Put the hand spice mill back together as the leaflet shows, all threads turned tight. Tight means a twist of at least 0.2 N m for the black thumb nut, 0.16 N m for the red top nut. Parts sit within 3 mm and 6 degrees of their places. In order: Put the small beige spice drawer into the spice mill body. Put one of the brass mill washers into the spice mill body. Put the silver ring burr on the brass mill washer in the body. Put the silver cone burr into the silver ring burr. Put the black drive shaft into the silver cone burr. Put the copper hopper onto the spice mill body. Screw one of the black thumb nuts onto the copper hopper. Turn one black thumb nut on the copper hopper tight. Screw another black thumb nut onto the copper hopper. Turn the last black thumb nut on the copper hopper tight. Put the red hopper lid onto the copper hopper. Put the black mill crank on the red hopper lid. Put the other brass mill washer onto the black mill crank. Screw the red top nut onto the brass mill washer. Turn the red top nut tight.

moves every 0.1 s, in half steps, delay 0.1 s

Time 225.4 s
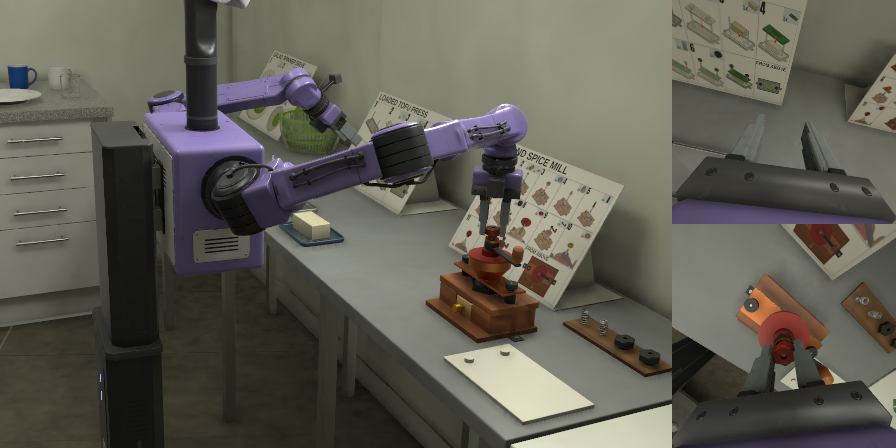C518 R581644684500600500594500465029e527587619 L513632829565567535548500412052e396614818

R500500500500650500500
R500500500500650500500
R500500500500650500500
R500500500500648500500
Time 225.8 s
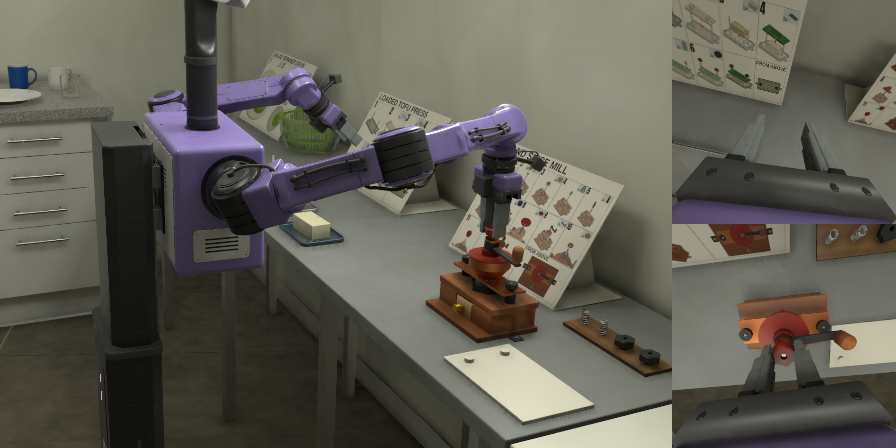C518 R581644684500600500540500408029e528588619 L513632829565567535548500412052e396614818

R500500500500648500500
R500500500500648500500
R500500500500648500500
R501500498500648500500
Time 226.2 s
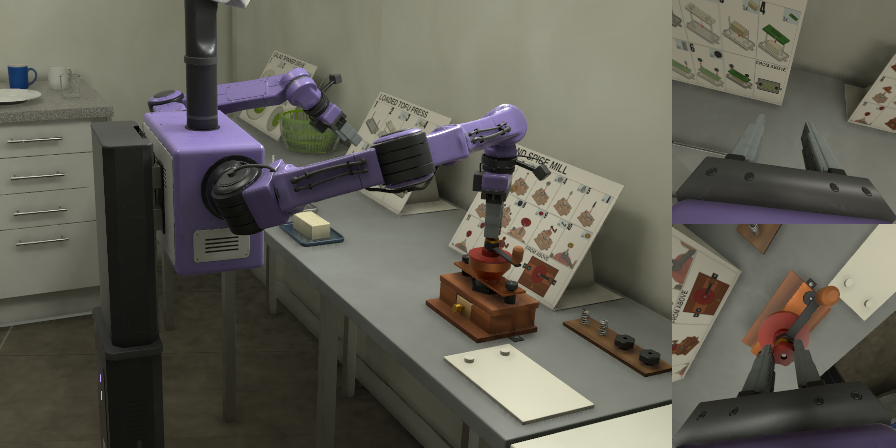C518 R581644684500600500461500408029e528589619 L513632829565567535548500412052e396614818

R501500498500648500500
R501500498500650500500
R501500498500650500500
R501500498500650500500
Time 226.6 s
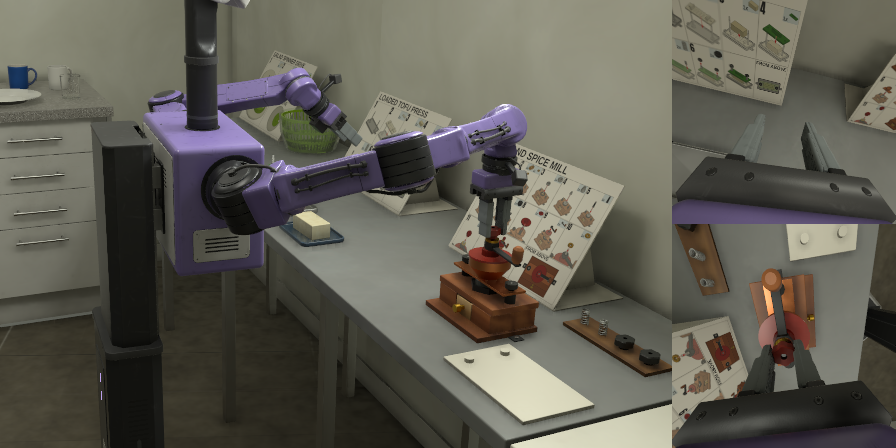C518 R581644684500600500407500464029e528590618 L513632830565567535548500412052e396614818

R501500498500648500500
R501500498500648500500
R500500500500648500500
R500500500500624500500
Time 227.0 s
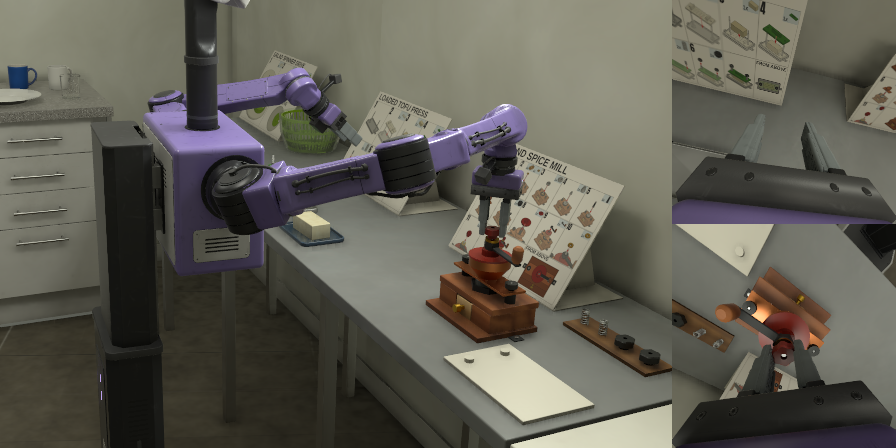C518 R581644684500600500409500542029e529591618 L513632829565567535548500412052e396614818

R500500500500582500500
hold
hold
hold
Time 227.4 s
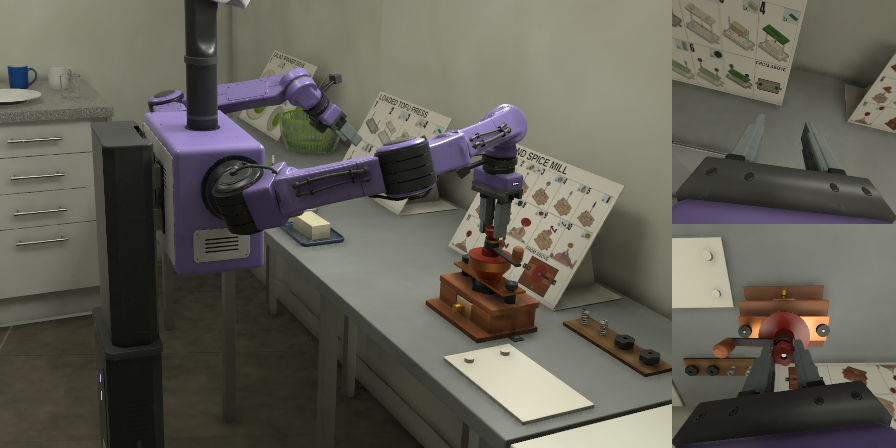C518 R581644684500600500444500583029e529592618 L513632829565567535548500412052e396614818

hold
R500500500500500500510
R500500500500500500507
hold
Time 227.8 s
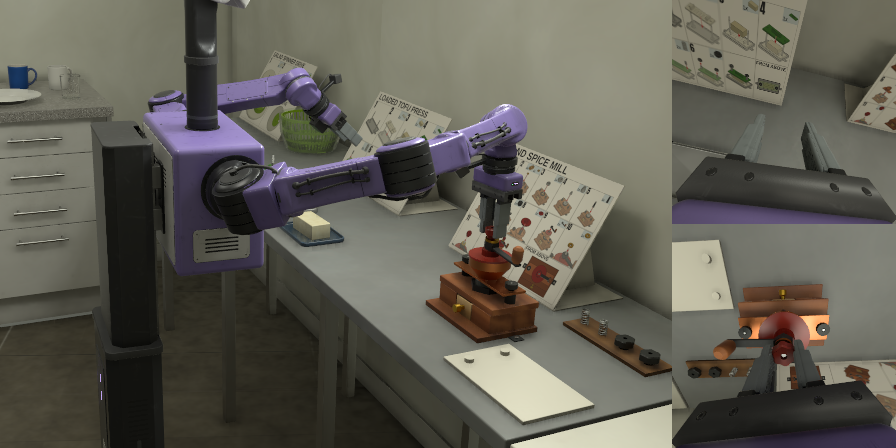C518 R581644684500600500446500584035e529592618 L513632829565567535548500412052e396614818

hold
R498498499500492500500
R498498499500456500500
R500498500500412500500
R500500500500376500500
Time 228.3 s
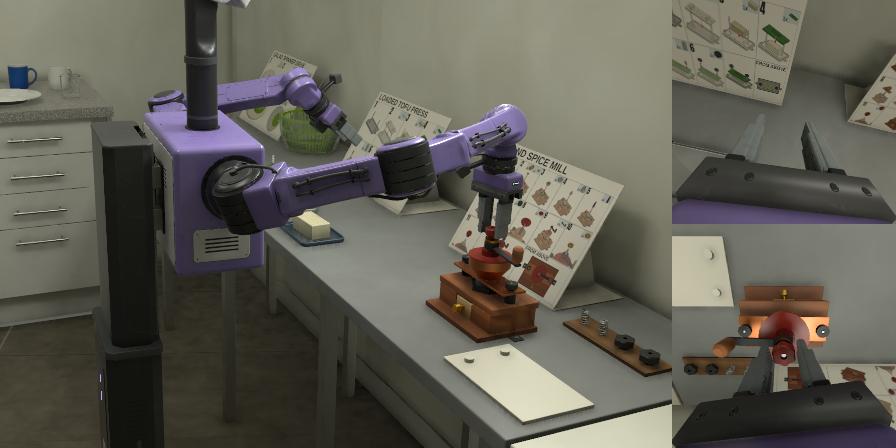C518 R581644684500600500437500578036e529592618 L513632829565567535548500412052e396614818

R500500500500358500500
R500500500500354500500
R500500500500352500500
R501500498500352500500
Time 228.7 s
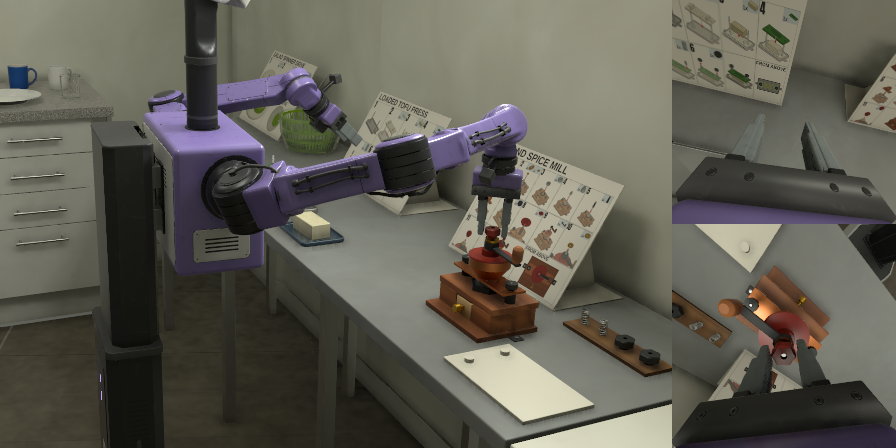C518 R581644684500600500401500515036e529591618 L513632829565567535548500412052e396614818

R500500500500352500500
R501500498500352500500
R500500500500352500500
R500500500500352500500
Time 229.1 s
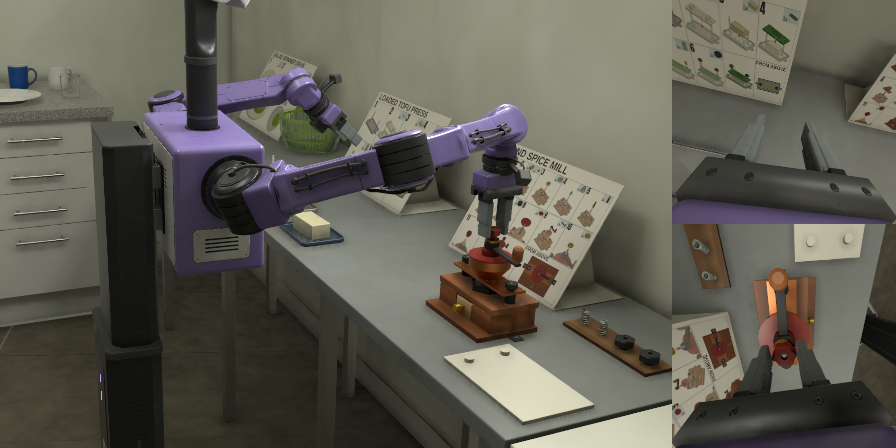C518 R581644684500600500421500439036e528589619 L513632829565567535548500412052e396614818

R500500500500350500500
R500500500500350500500
R500498500500350500500
R498500499502352501500
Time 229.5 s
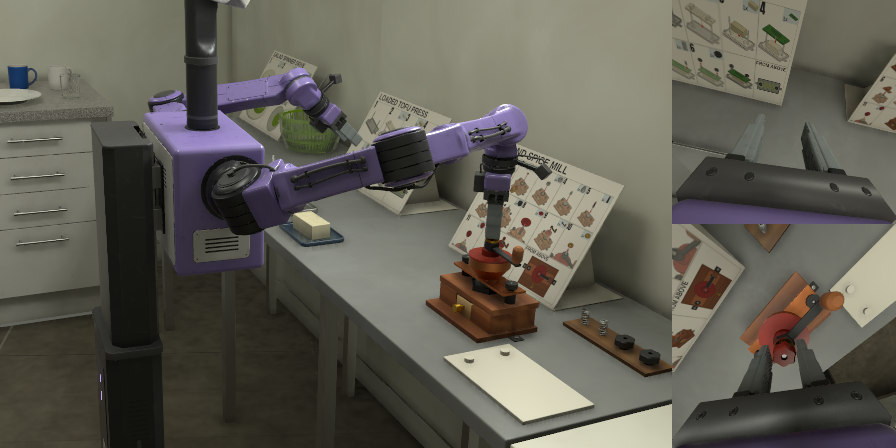C518 R581644684500600500499500400036e528588619 L513632829565567535548500412052e396614818

R498500499502352501500
R500500500502352501500
R500498500500352500500
R500498500501352498500
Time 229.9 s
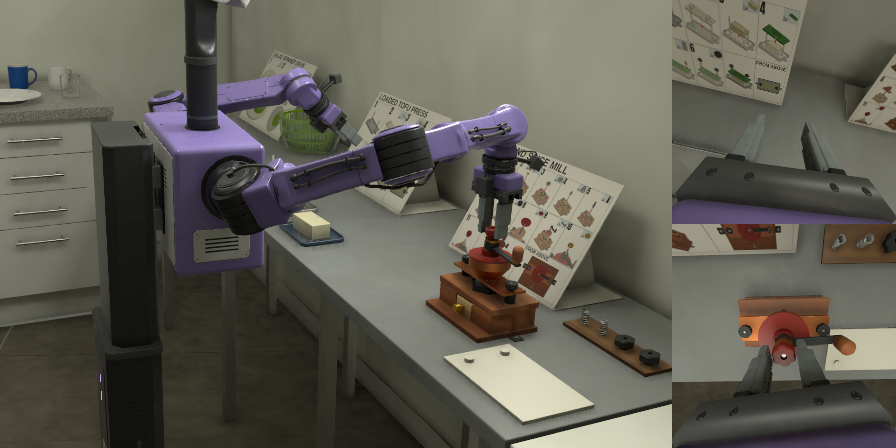C518 R581644684499600500564500423036e527587619 L513632829565567535548500412052e396614818

R500500500501352498500
R500500500500352500500
R500500500500352500500
R500500500500352500500
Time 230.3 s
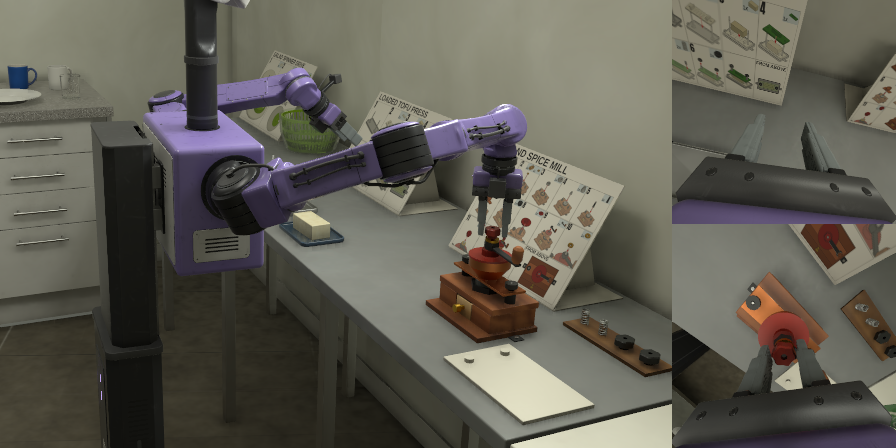C518 R581644684500600500600500493036e527586619 L513632829565567535548500412052e396614818

R500500500500352500500
R501500498500350500500
R501500498500358500500
R500500500500396500500
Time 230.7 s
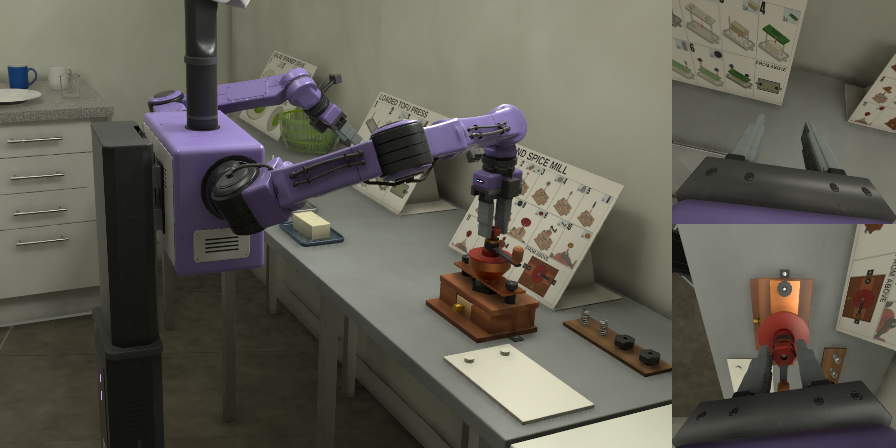C518 R581644684500600500574500567036e527586620 L513632829565567535548500412052e396614818

R500500500500440500500
hold
R500498500500494500488
hold
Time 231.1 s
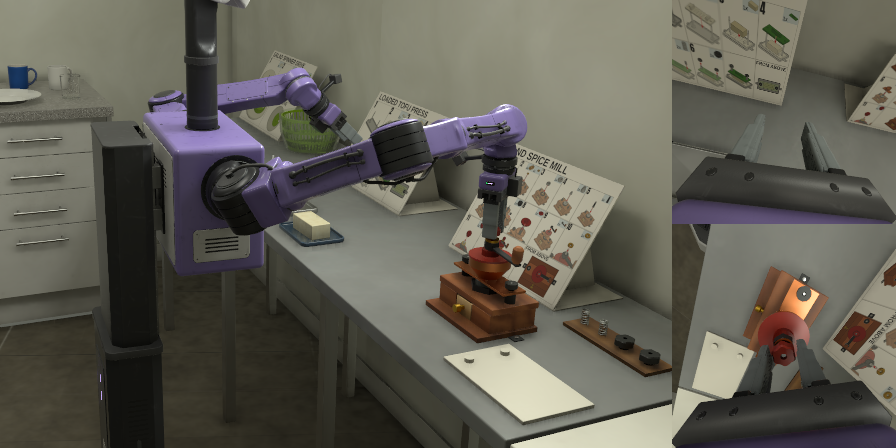C518 R581644684500600500546500589029e527585620 L513632829565567535548500412052e396614818

hold
hold
R500500500500506500492
R500500500500542500500
R500500500500584500500
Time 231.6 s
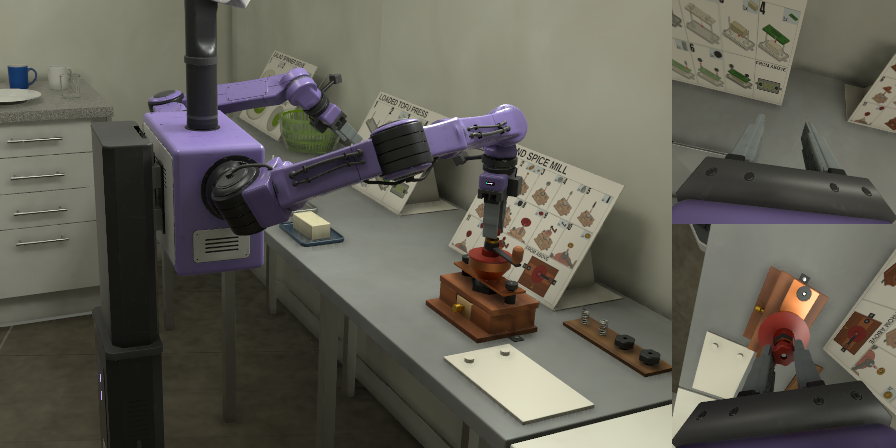C518 R581644684500600500547500588029e527585620 L513632829565567535548500412052e396614818

R500500500500618500500
R500500500500634500500e504510497
R500500500500638500500
R500500500500640500500
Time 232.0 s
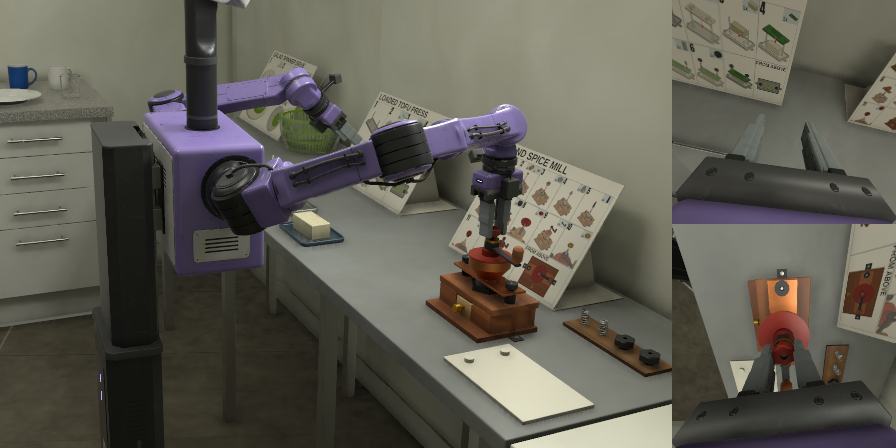C518 R581644684500600500589500546029e527586620 L513632829565567535548500412052e396614818

R500500500500640500500
R500500500500640500500
R500500500500640500500
R500500500500640500500
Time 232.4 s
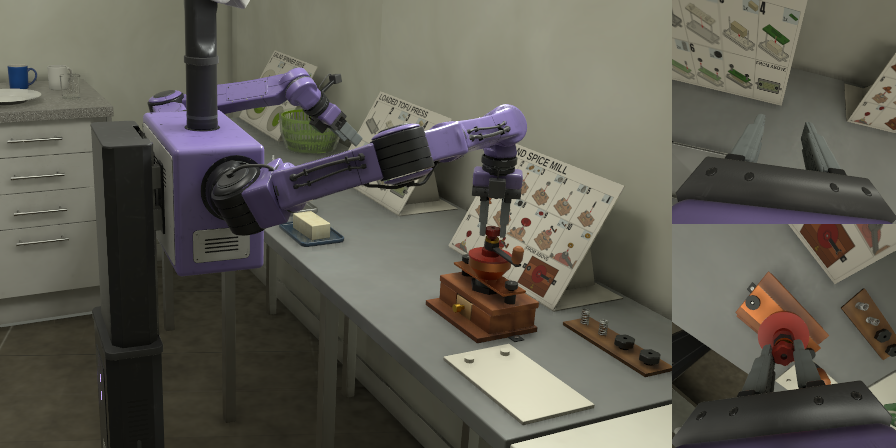C518 R581644684500600500596500473029e527587619 L513632829565567535548500412052e396614818

R500500500500640500500
R500500500500640500500
R502500501500640500500
R502500501500640500500
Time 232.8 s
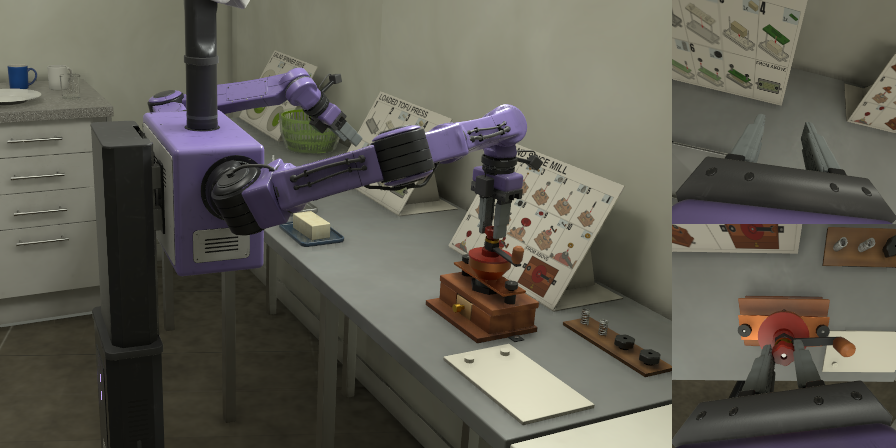C518 R581644684500600500551500414029e528588619 L513632829565567535548500412052e396614818

R502500501500642500500
R502500501500642500500
R502500501500642500500
R501500498500640500500
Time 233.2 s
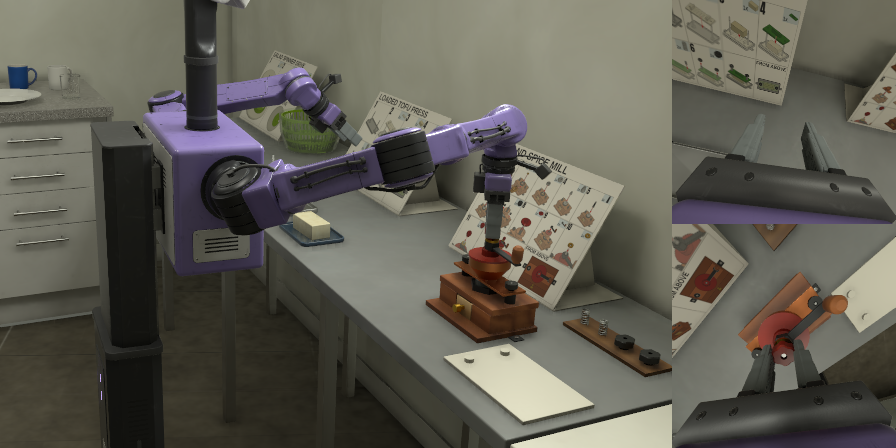C518 R581644684500600500477500403029e528589619 L513632829565567535548500412052e396614818

R501500498500640500500
R501500498500636500500
R501500498500614500500
R501500498500584500500
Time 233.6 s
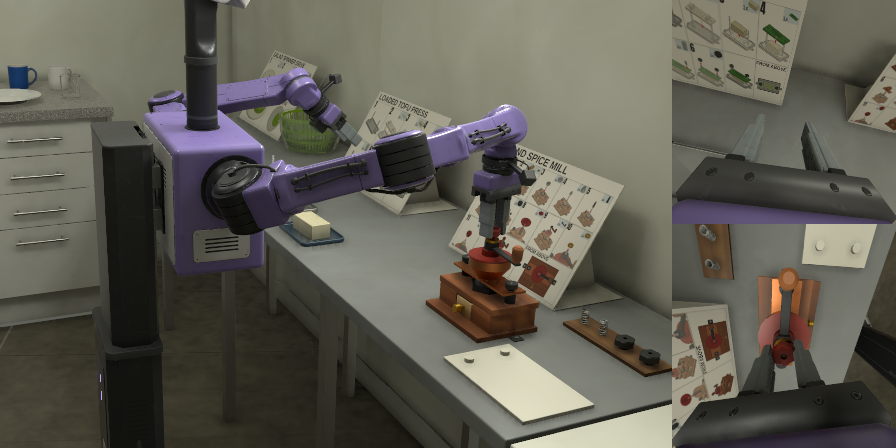C518 R581644684500600500417500444029e528590618 L513632830565567535548500412052e396614818

R501500498500550500500
hold
hold
hold
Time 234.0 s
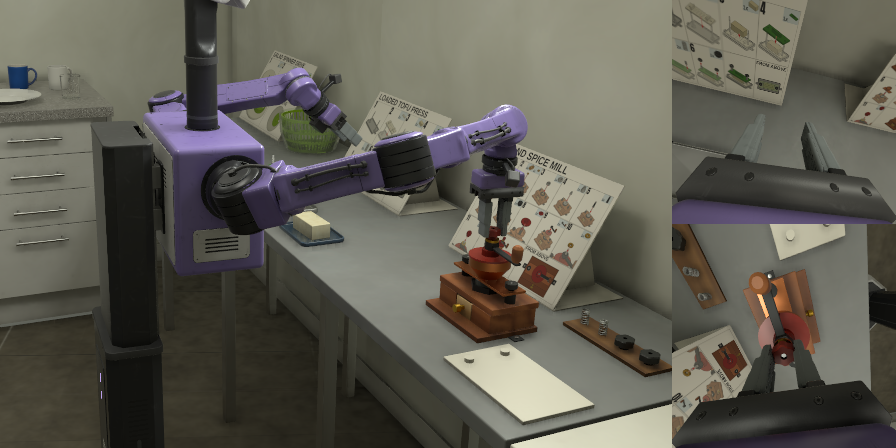C518 R581644684500600500405500470029e528590618 L513632830565567535548500412052e396614818

hold
R501500498500516500500
R501500498500530500500
R501500498500530500500
hold
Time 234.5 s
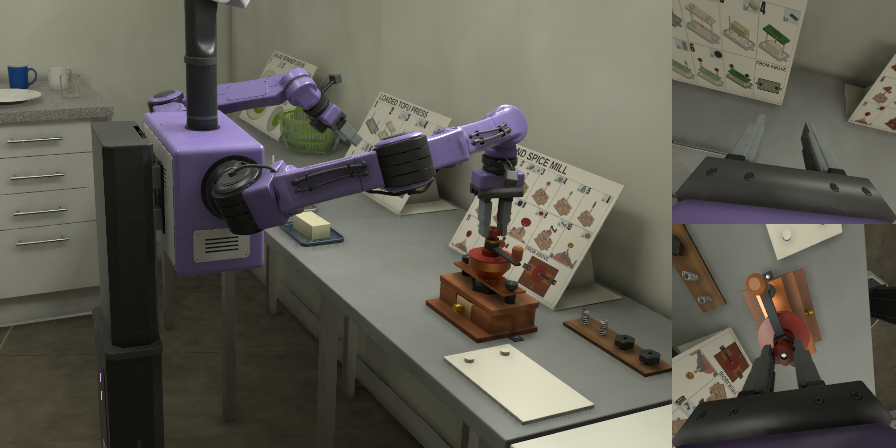C518 R581644684500600500402500479029e528590618 L513632830565567535548500412052e396614818

hold
hold
hold
R501498498500518500500
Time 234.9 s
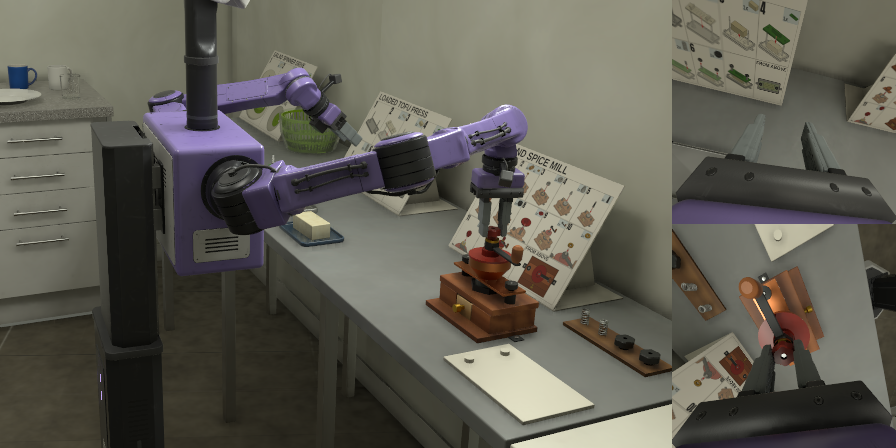C518 R581644684500600500401500484029e528590618 L513632830565567535548500412052e396614818

R501498498500530500500
R501498498500532500500
hold
hold
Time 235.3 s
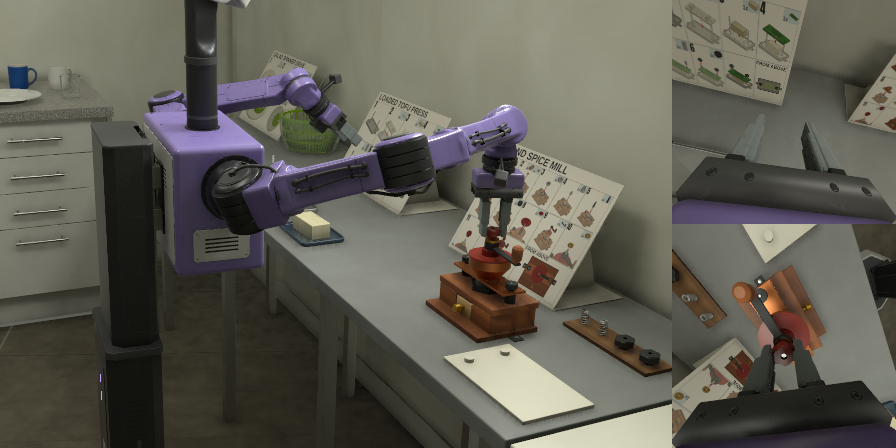C518 R581644684500600500400500496029e528590618 L513632830565567535548500412052e396614818

hold
hold
R501498498500502500517
hold
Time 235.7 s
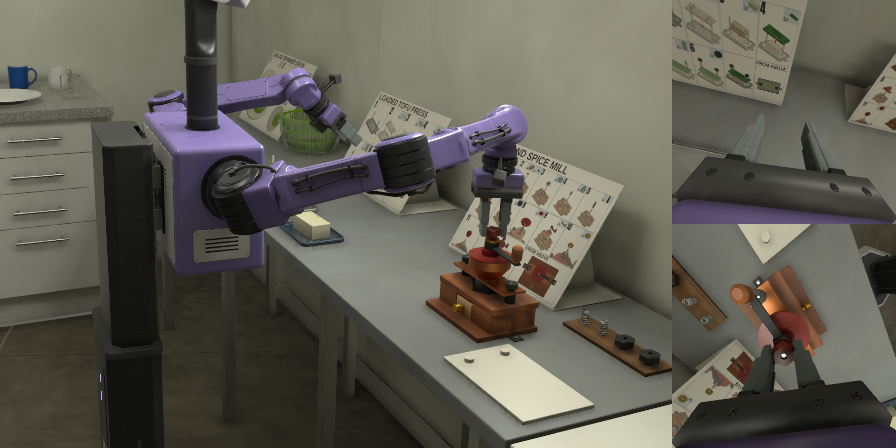C518 R581644684500600500400500498029e528591618 L513632830565567535548500412052e396614818

hold
hold
hold
R499490502
R498478499
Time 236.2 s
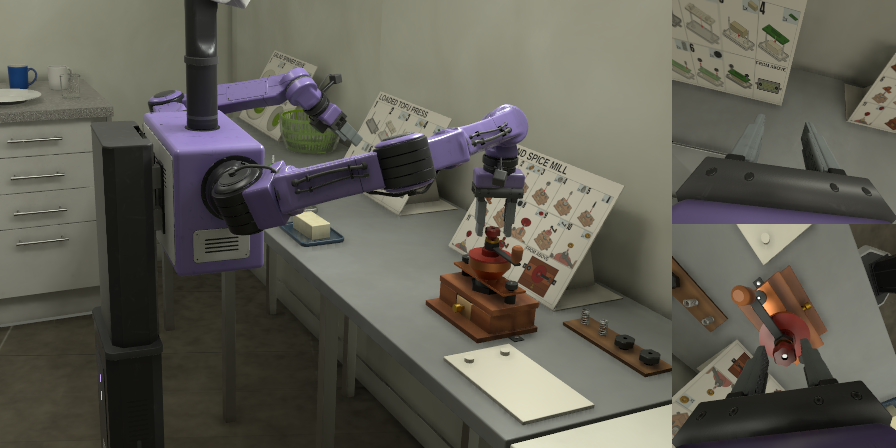C518 R581644683500600500400500499046e528590618 L513632829565567535548500412052e396614818

R494458494
R486444488
R468442471
R449450455
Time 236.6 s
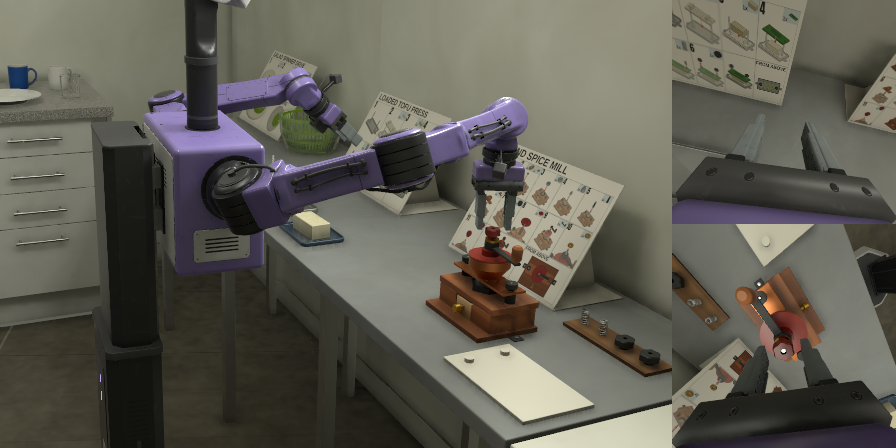C518 R580639683500600500400500499046e528588618 L514632829565567535548500412052e396614818

R427460432
R414466418e459500399
R411470416
R416472424
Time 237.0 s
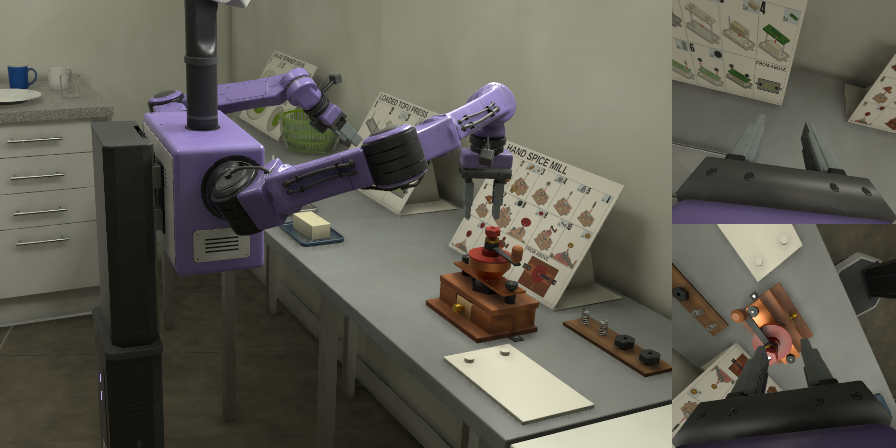C518 R571632675500600500400500499046e523585606 L513632830565567535548500412052e396614818

R433478439
R451484456
R468490471
R480494483
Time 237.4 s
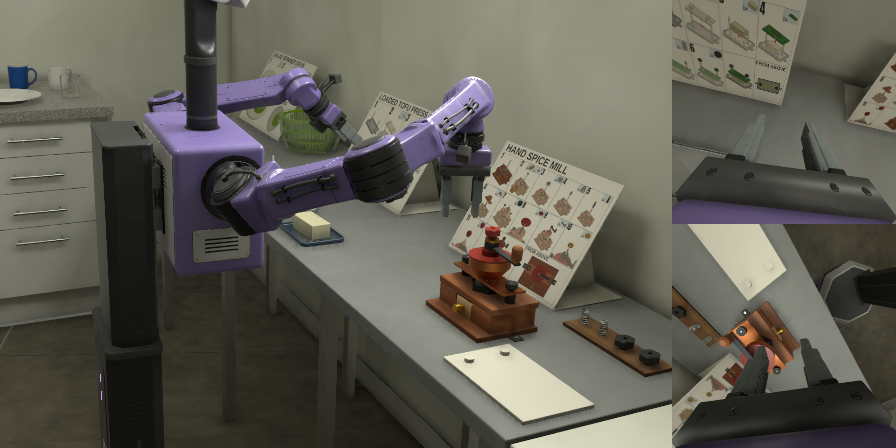C518 R560628664500600501400500499046e516587593 L513632829565567535548500412052e396614818

R490498490
hold
hold
hold
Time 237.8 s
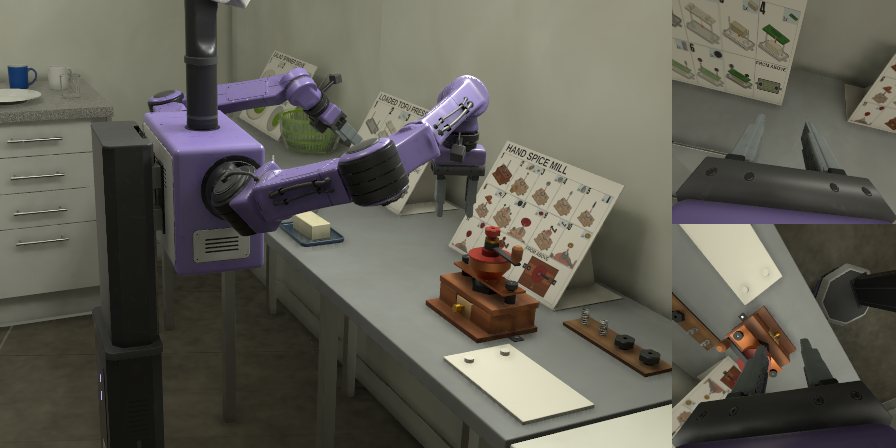C518 R557627662500600500400500499046e514587591 L513632829565567535548500412052e396614818

hold
hold
hold
hold
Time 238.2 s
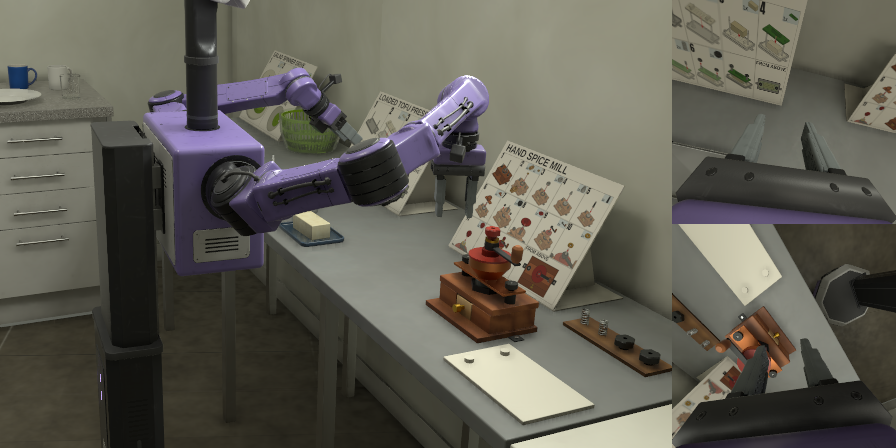C518 R557627662500600500400500499046e514587591 L513632829565567535548500412052e396614818

hold
hold
hold
hold
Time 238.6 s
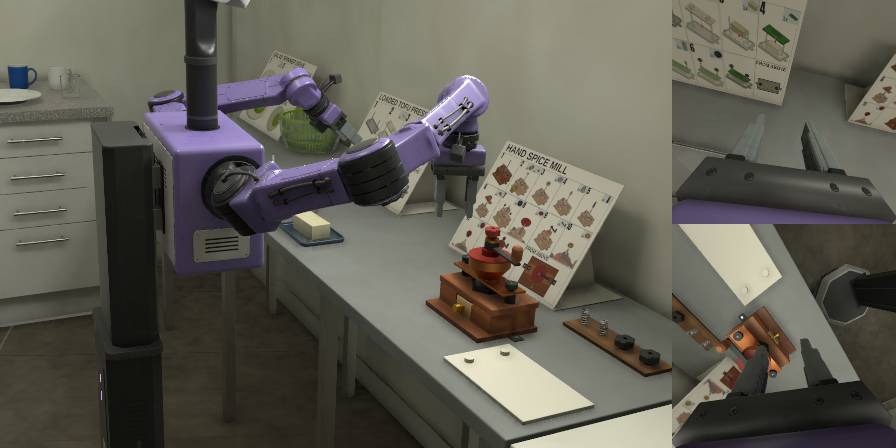C518 R557627662500600500400500499046e514587591 L513632829565567535548500412052e396614818

done
